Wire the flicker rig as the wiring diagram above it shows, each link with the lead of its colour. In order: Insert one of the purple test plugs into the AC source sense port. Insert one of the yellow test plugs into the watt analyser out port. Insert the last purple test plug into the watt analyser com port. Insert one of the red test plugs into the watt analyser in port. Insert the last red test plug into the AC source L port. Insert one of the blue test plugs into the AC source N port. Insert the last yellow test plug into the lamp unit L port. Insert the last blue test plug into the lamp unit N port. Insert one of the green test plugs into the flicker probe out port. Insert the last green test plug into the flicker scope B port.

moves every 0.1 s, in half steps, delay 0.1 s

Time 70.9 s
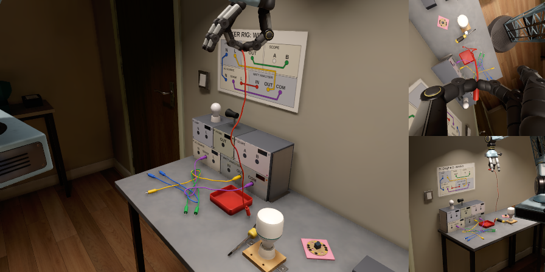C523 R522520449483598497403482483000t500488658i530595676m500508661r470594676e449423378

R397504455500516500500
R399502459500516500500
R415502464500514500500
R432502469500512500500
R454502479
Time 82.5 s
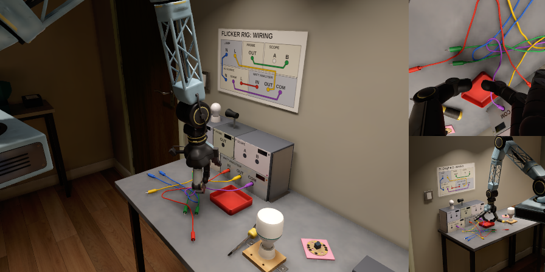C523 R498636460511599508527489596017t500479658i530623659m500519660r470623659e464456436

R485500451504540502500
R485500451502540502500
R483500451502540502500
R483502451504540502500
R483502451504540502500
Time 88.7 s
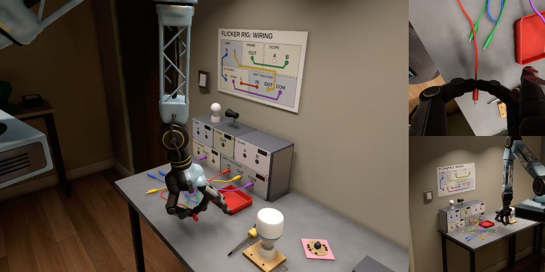C523 R490638429517598505593483533000t500487658i530605672m500508660r470596676e475457416

R505424550498460502500t500511494m500483489r500499500
R503422550498460500500t500512493m500480487
R504424554498458500500t500514491m500477484
R504428556498458500500t500516489m500474481
R502436560498458502500t500518488m500472479
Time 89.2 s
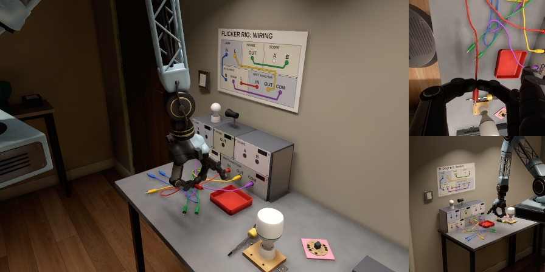C523 R491620441513599509576484563000t500487658i530605672m500508660r470595676e459441420

R500444564498460502500t500519487m500471477
R499454572500460502500
R497462576500458500500m500470477
R496474582498458500500
R494482587498458500500
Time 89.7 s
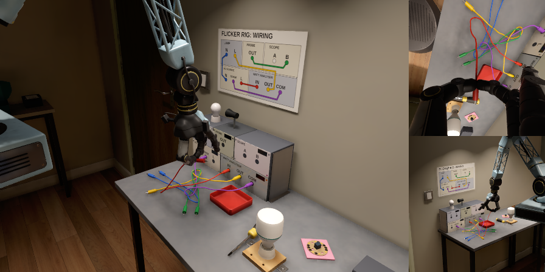C523 R491607458509599512548485586000t500488658i530605672m500508661r470595676e449433421

R492492591498458502500
R494500587500458500500
R494510585500460500500
R496520581500460500500
R497532574500460500500
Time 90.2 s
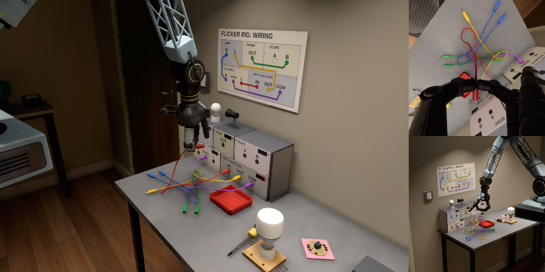C523 R489607480504599512515487598000t500488658i530605672m500508661r470595676e449437428

R503542568500460500500
R504552562500460500500
R504560558500460498500
R506568554500460498500
R507572550500460498500
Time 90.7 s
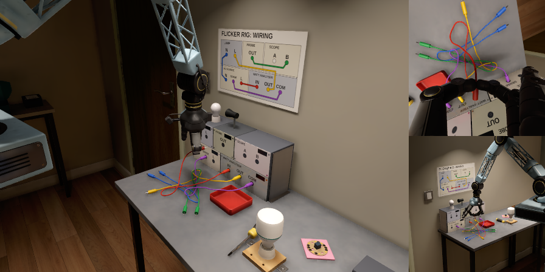C523 R490619496500599512480488597000t500488658i530605672m500508661r470595676e457450437

R507576548500460498500
R507576548500460498500
R507574548500460498500
R509572547500462498500
R517562541502472500500
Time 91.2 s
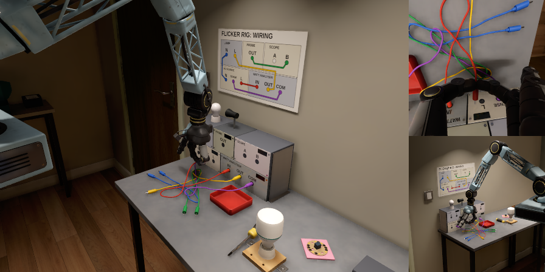C523 R492638509497599510447490584000t500488658i530605672m500508661r470595676e467470445

R524550534502484500500e517562521
R526530524e509540515
R517518517t500518488m500472479r500499500e505524510
Rt500516489m500474481
R504502502t500513492i500501500m500479486r500496502
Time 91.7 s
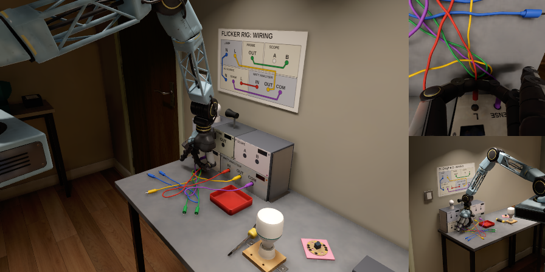C523 R497647515495599510439490578000t500488658i530605672m500508661r470594676e471483450

Rt500510494m500484490r500496502
Ri500501499r500498501
Ri500499500r500501500
hold
R502498502i500497502r500503499
R504498506i500496502
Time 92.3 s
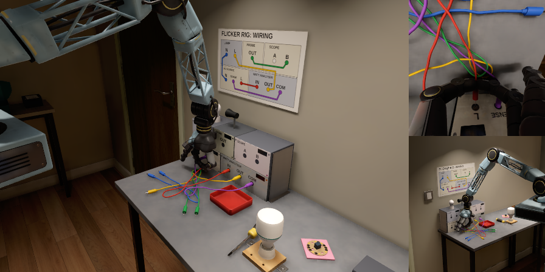C523 R497647515496599510439489579000t500487659i530604672m500507661r470593677e471484450

R506498506
R504500506i500499500
R506502506i500498501
R507504508
R506506506i500497501
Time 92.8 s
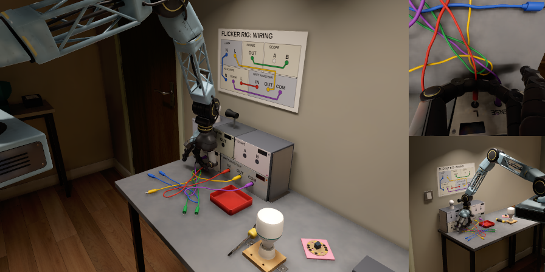C523 R498647517496599510439489579000t500487659i530600674m500507661r470594677e472485450

R506506506
R506502504
R504498504500498498500i500497501
R504490504502498498500t500511493m500483489
R504486504504498496500t500513492m500480487
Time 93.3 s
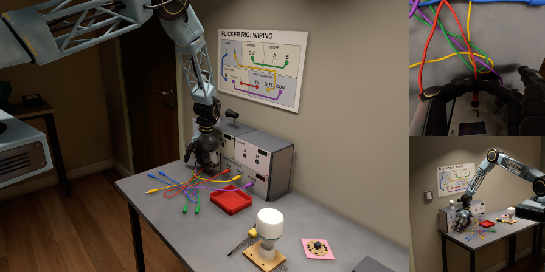C523 R499648518496599510438490578000t500487659i530596676m500507661r470594677e472486450

R506482504506498494500t500515490m500477484
R508484505506498494500t500516489m500475481
R511486507506498494500t500518487m500472478
R508492505506498494500t500520485m500469475
R508490505505498492500
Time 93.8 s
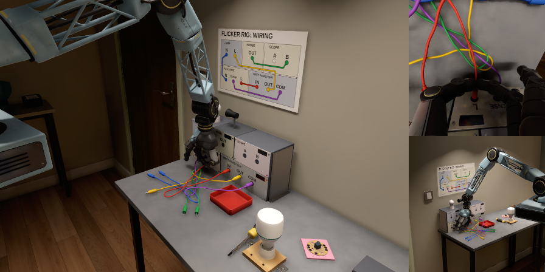C523 R500646518500599513437489577000t500487659i530595676m500508661r470594677e471483450

R511490507507498491500
R515490509507498491500t500521485
R517490509506498494500
R513488509
R513488509
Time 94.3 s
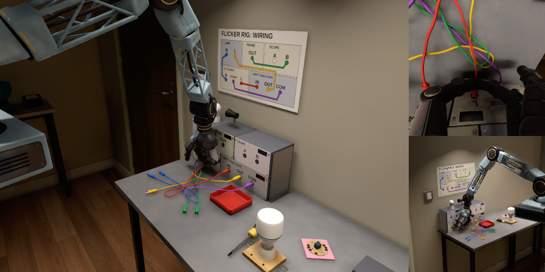C523 R501645519504598517435490575000t500487660i530595676m500508662r470594677e469481451

R513488509
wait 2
R513492509
R513494509
R513496509
R513498509
R513502511
R513504509
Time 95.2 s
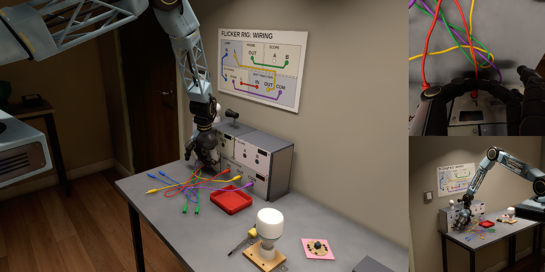C523 R501645519504599517435490575000t500488660i530595676m500508662r470594677e469481451

R509500507
R504498504
R502498502
R500498500
hold
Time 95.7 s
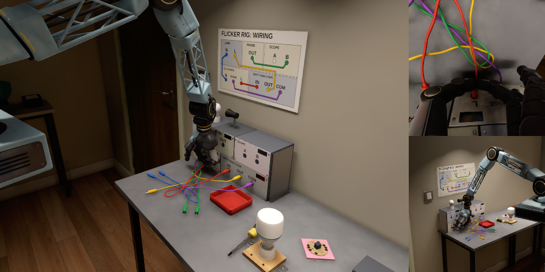C523 R501645519505598517435490575000t500488660i530595676m500508662r470594677e469481451

hold
Rt500519486m500470477
R502498502t500514490i500507497m500479484r500508496
Rt500502495i500520489m500495493r500520488
Rt500494498i500522486m500508498r500521487
R500490498t500493498i500522484m500510498r500516490
R496480494t500500499i500514489m500504501r500512491
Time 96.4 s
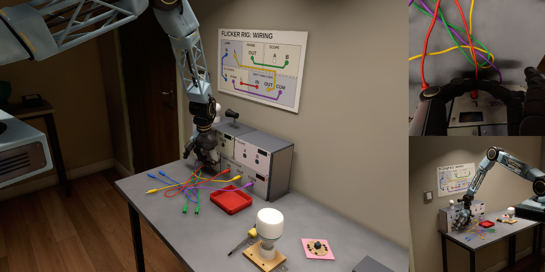C523 R501646519505598517435490575000t500486658i530611668m500509659r470610668e469481451

R485468483t500499500i500508494m500502501r500510493
R474460476500498500500t500497501m500503501r500507494
R460462473500488502500t500495501m500505500
R452472475498474502500m500504500
R455486483496464504500
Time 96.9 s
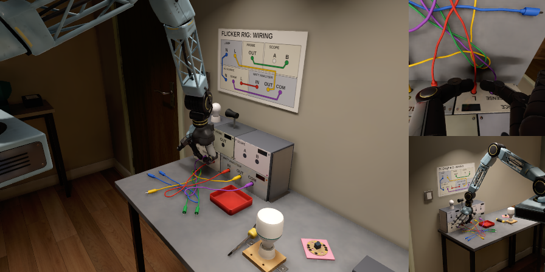C523 R497638515505598518433490573012t500481658i530625657m500517660r470624658e467472448

R462492495496460504500
R466498500496458506500
R466500500496458506500
R466500500496458504500
R466498500498458504500
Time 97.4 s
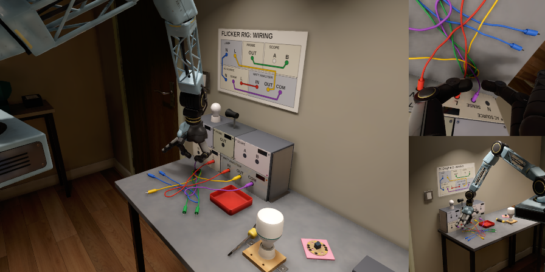C523 R486636513496599515413489547016t500479658i530625657m500519660r470624657e471472441

R466498502498460504500
R466500500496460504500
R464500503494458502500
R464500503496458502500
R466498502496460502500
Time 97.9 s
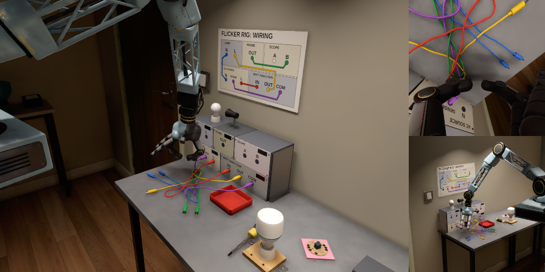C523 R478636513488599509402487513016t500479658i530625657m500519660r470624657e475475439

R468500498496460502500
R466502502494460502500
R466504502494458502500
R466504502496460502500
R466504500496460500500
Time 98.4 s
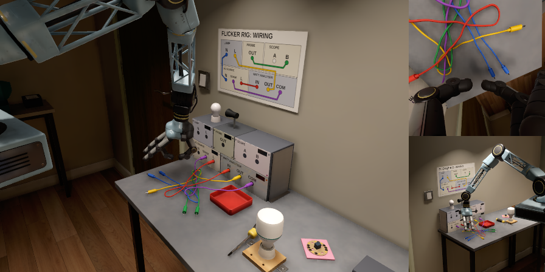C523 R469636514485599501404485478016t500479658i530625657m500519660r470624657e476479440

R464504501496462500500
R466504502494462500500
R472504500496468500500
R478504502496474500500
R484502499498482500500
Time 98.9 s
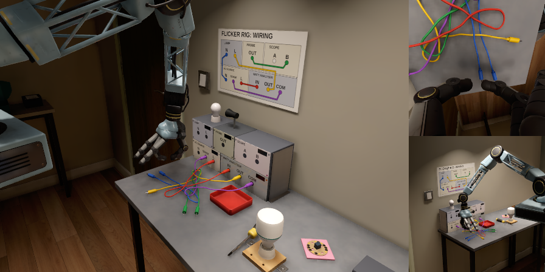C523 R461637514485599492416483449016t500479658i530625657m500519660r470624657e475482444

R490502501498488500500
hold
hold
hold
R498508496
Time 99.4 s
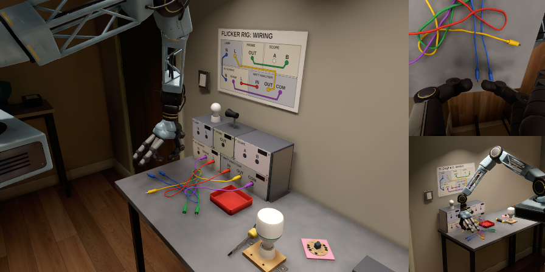C523 R459637514486598489421483441016t500479658i530625657m500519660r470624657e474483445

R498518494
R495538488
R495552484
R493562484
R495558488
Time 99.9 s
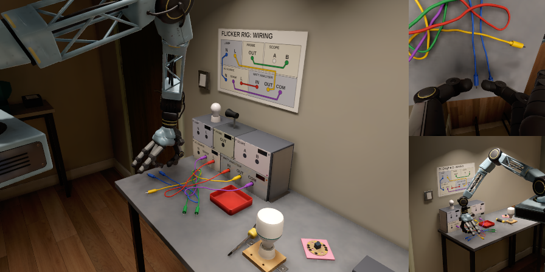C523 R458646511486598489421482441016t500479658i530625657m500519660r470624657e475487447

R498546494
R502530498t500504500m500498500
R502516500t500507500m500495500
R500508500m500495500
R498504500m500495500
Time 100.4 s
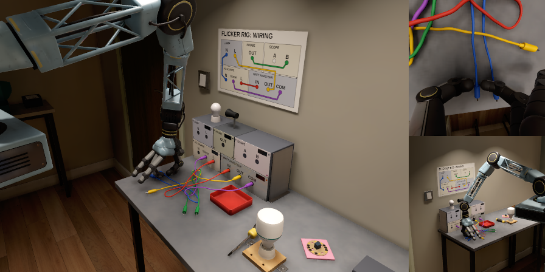C523 R458654510486598489421482441009t500483658i530625657m500516660r470624657e475494450

R498504500t500503500m500495500
Rm500495500
Rt500501499m500495497r500500501
R498504498t500505497i500497503m500489493r500496504
Rt500503499i500495504m500493496r500494505
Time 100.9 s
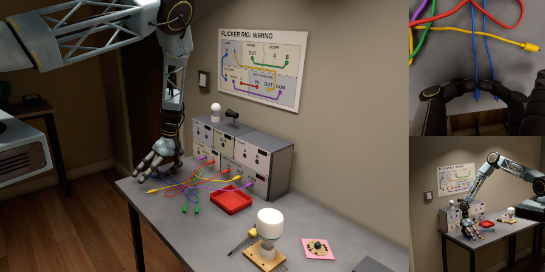C523 R458655510486599490421483441000t500487657i530624657m500510660r470625657e475494450

R498498498t500502500m500497499r500493505
R498490500m500497499r500496503
R500476500t500502499i500496503m500495498r500497502
R500464500t500503498i500495504m500494497r500497502
R502458500t500504498i500493505m500493496r500495504
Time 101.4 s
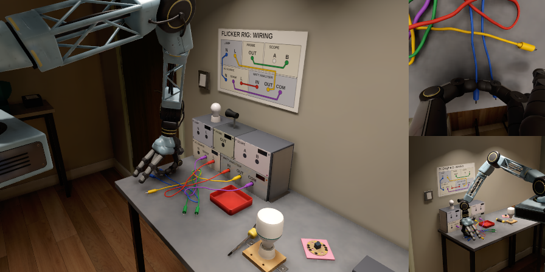C523 R457652510486598490421483441000t500488657i530618662m500509659r470617663e475492450

R500462500i500493505m500493496r500495504
R500470500t500505498i500493505m500492496r500494504
R498480500i500493505m500491495r500492505
R500490500t500506497i500494504r500493505
Rm500489494r500493504
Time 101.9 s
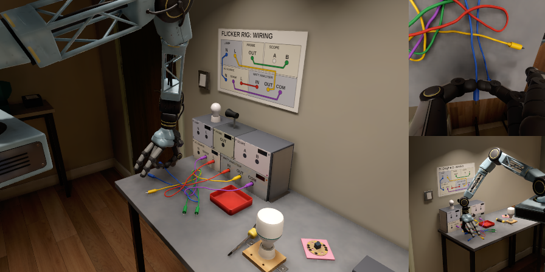C523 R457644510486598490421483441000t500488657i530608670m500509660r470608669e474486447

Rt500507496i500497502r500494503
Ri500497502m500488493
Rt500508495i500496502m500487492r500495502
hold
R502498502500504500500r500495502
R504494506502510498500i500497501
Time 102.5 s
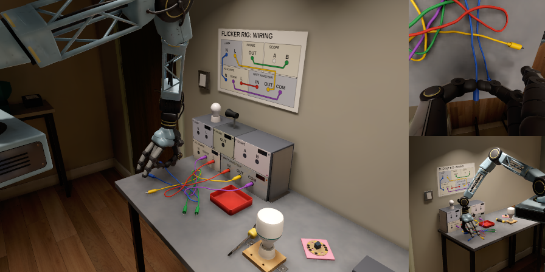C523 R457644510486598489421482441000t500488657i530601674m500509660r470598674e474486447

R509490509502518498500i500496502r500497502
R511484513502524498500
R513482515502532498500t500509495i500496502m500485491
R515480519502538496500t500511494m500482489
R515480519502540496500t500512493i500498500m500481488
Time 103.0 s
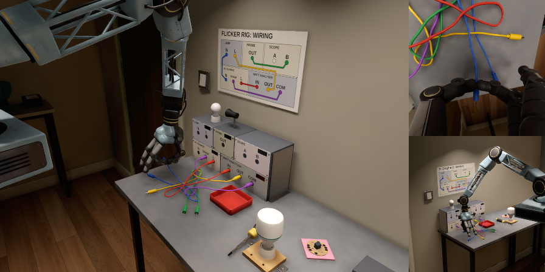C523 R460641513486599494410485458000t500488657i530596676m500509660r470595676e473483447

R517482521502540496500i500501499r500502499
R517486521502540496500t500513492i500503498m500480486r500503498
R517490521502542496500i500505498m500479486r500505498
R516492521502542496500t500514491m500478485r500504498
R517494521502540494500i500503499r500503499
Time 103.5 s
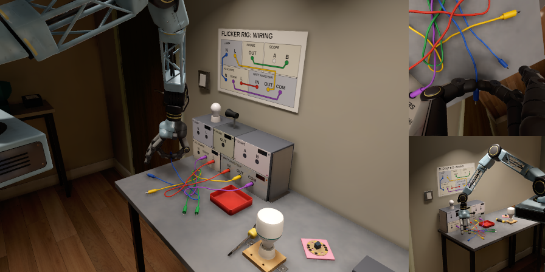C523 R464638519489599500401489492000t500489658i530599674m500509660r470599674e469478449

R517496521500540494500m500477484
R516498523500540494500
R516500521500540496500t500515490i500499500m500475483
R517504519500540496500
R517506521500540494500t500516489i500498501m500474481r500498501
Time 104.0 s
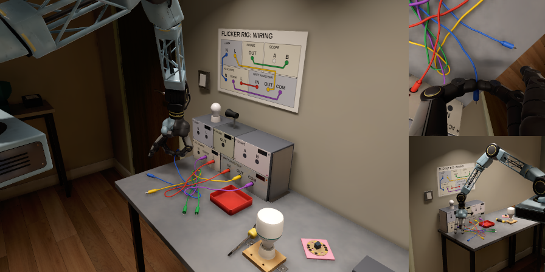C523 R468637524493600503404493527000t500489658i530600674m500509660r470601674e463476454

R517508521500540494500
R516508521500540494500t500517488i500498501m500473480r500497501
R517512521500540496500
R516516523500540496500t500518488i500498501m500472479r500498501
R516520521498538496500t500519487i500498501m500471478r500498501
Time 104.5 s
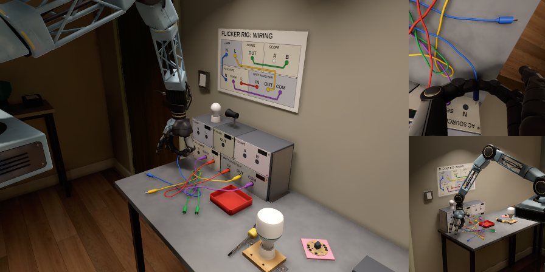C523 R473639529498600503419496559000t500489658i530598675m500509660r470597675e457477461

R516518521498538494500
R517520521498532496500
R526526524500524496500
R530528522500514498500
R523522518
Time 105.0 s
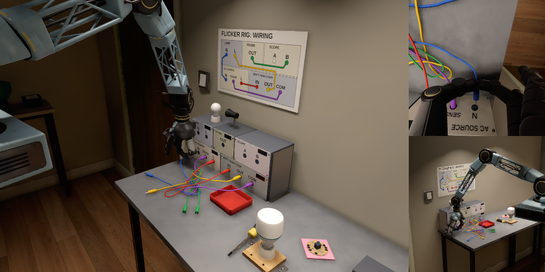C523 R478645535502600502438500579000t500489658i530596676m500509661r470596676e452483468

R513510511t500516489i500497501m500474481r500497501
Rt500513492i500493503m500479486r500493503
Rt500510494m500484490
Rt500509494i500498501r500498501
Ri500501499r500502499
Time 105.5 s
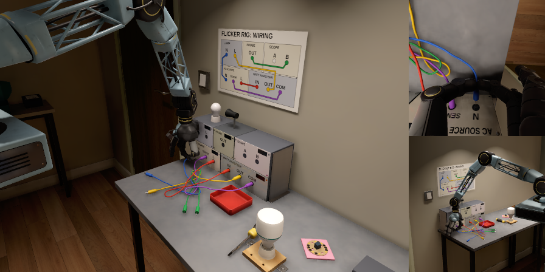C523 R481647537502600502439500579000t500489658i530590678m500509661r470590678e453488470

R500500500
Ri500503499r500503499
hold
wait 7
R502498502
R504498504
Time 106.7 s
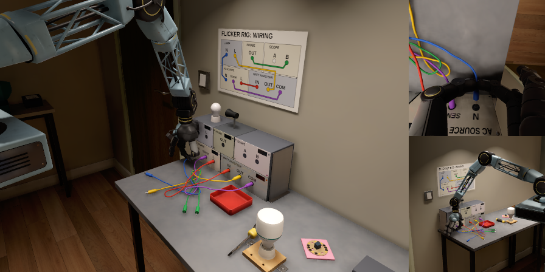C523 R481647537502600502439500579000t500489658i530594677m500509661r470594677e453488470

R506498506
R506500506
R506502506
R506504506
R506506506
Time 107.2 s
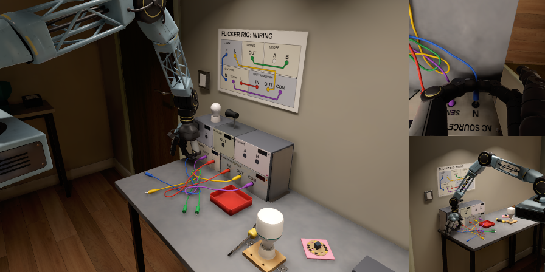C523 R482647538502600502439500579000t500489658i530594677m500509661r470594677e454489470

R506506506
R506504504
R506500504
R504494504
R504488504502498498500t500511493i500501500m500482488r500501499
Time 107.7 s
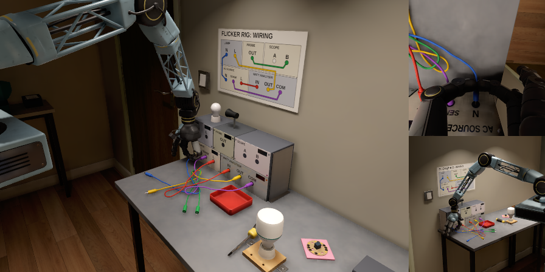C523 R483648539502600502439500579000t500489658i530594677m500509661r470594677e454491470

R504484504504498496500t500513492m500479486
R506482506506496494500t500515490m500476483
R509486507506496494500t500517489m500474481
R507488508506496494500t500519487m500471478
R507490508505496492500t500520486m500470476
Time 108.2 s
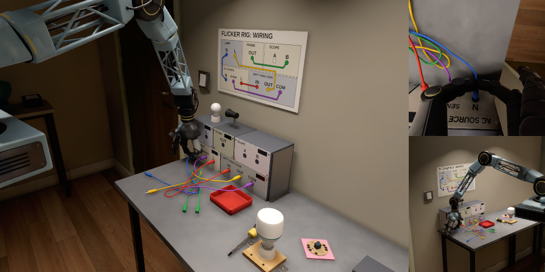C523 R484646540505600505437500578000t500489659i530595677m500509661r470595676e453487470

R507490510507496491500
R511490511507496491500t500520485m500469476
R513490511506496494500
R511490509
R513488509
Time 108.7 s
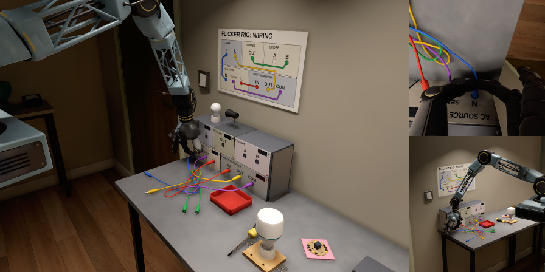C523 R485645541510599508435500576000t500488660i530595677m500509662r470595676e450485471

R513488509
hold
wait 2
R511494509
R511496509
R511498509
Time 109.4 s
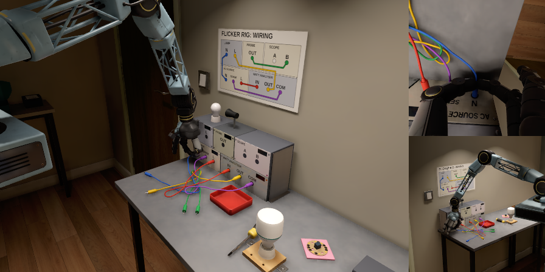C523 R485645541510599508435500576000t500488660i530595677m500509662r470595676e450485471

R513500509
R513502509
R509500507
R504498504
R502498502
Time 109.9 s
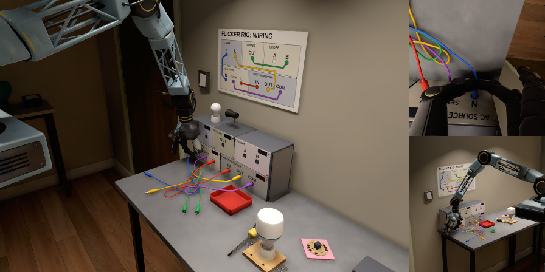C523 R485645541510599509435500576000t500488660i530595677m500508662r470595676e450485471

R500498500502498498500
hold
R500498500
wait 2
Rt500519486i500503498m500472478r500503499
R502498502t500509492i500514492m500485488r500513493
Rt500497497i500521487m500502496r500521488
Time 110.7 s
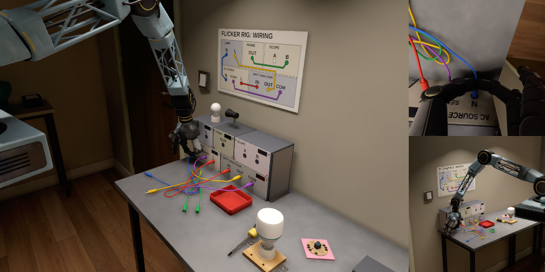C523 R485645541511599509435500576000t500488660i530595676m500508662r470595676e450485471

Rt500492499i500517490m500509498r500526483
R498490498t500492499i500516489m500510499
R494482494t500498500i500512491m500504502
R483468487t500498500m500502501r500503497
R472460478500498500500t500497500m500503501
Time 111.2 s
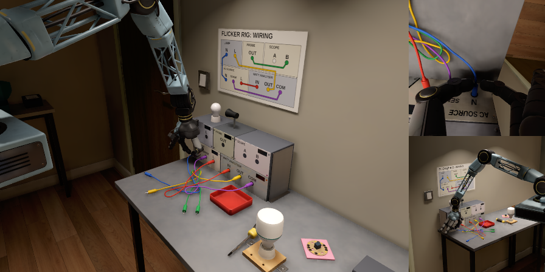C523 R484644541511599510434500575012t500482658i530621660m500516660r470624658e449483471

R464460466500488502500m500503500
R461472459498476502500r500503497
R469486458498466504500r500504496
R477494463498460504500
R486498467498458504500
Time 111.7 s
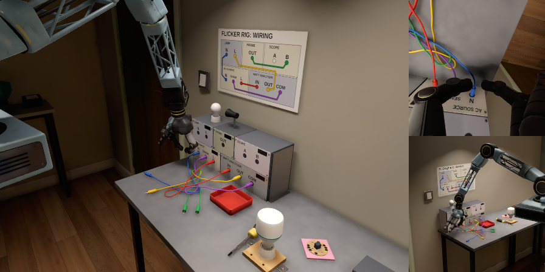C523 R476636533509599511424500565016t500479658i530625657m500519660r470622660e448472465

R486498469498458504500r500503497
R484500469498458506500
R484498469498458506500
R486500467498460504500
R484498469498460504500r500503497
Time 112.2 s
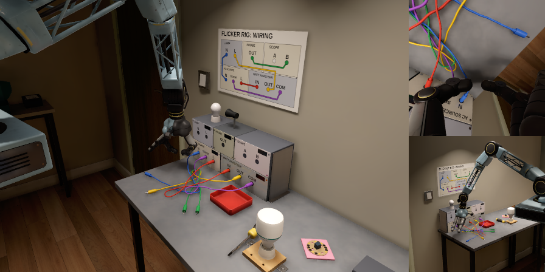C523 R472636525501599511406497534017t500479658i530625657m500519660r470621660e459471455

R482500469498458504500
R486498469498458504500
R486500469496458502500r500503497
R484498471496460502500
R482500471496460502500r500503497
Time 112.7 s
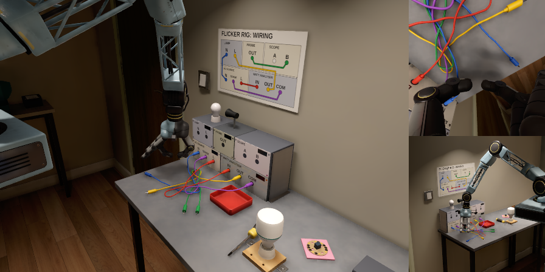C523 R468636517495599509400495498017t500479658i530625657m500519660r470620661e467471447

R484500469496460502500r500503497
R484500469496458504500r500503497
R484500469496458502500r500503497
R484500469496458502500r500503497
R482500469496458502500
